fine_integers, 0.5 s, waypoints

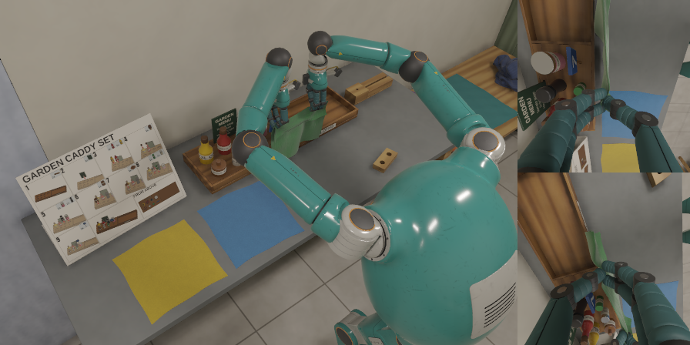R 564 -57 1033, -1 0 -100, -97 23 0, 0, tips 0 -5 146, 12 5 147, -12 5 146. L 563 94 1036, 0 0 -100, -100 1 0, 0, tips 0 6 145, 12 -3 148, -12 -3 146. Base. Camera -344 795 2074, 55 -38 -74, -57 -82 0
56390,-5712,103347,19399,-24624,6,0,0,-550,14567,1151,520,14681,-1151,457,14648,56322,9391,103620,-22065,22350,-2,0,0,627,14546,1151,-347,14761,-1152,-329,14608,0,0,0

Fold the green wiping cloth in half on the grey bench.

54505,-5651,101013,19365,-24639,-102,0,0,2584,12415,1152,-1950,13235,-1152,-1972,13183,54633,9270,101308,-22190,22278,-94,0,0,-2460,12491,1152,2321,13176,-1151,1862,13315,22,0,0
